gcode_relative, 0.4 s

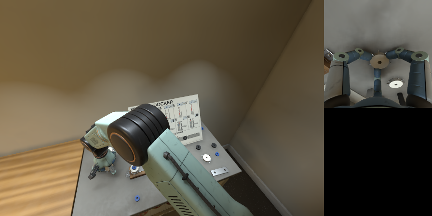R 439 357 860, 0 0 -100, 86 51 0, 37, tips 0 -23 132, 25 14 133, -26 14 132. Base. Camera 54 184 1534, 74 -24 -63, -30 -95 0

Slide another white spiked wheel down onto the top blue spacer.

G91 G1 X-3.8 Y-6.4 Z32.4 A0.0 B0.0 C-0.5 S20.4
M100 (thumb) 0.0 3.2 -2.0
M100 (index) -5.5 -3.3 -3.2
M100 (middle) 5.4 -2.1 -2.8
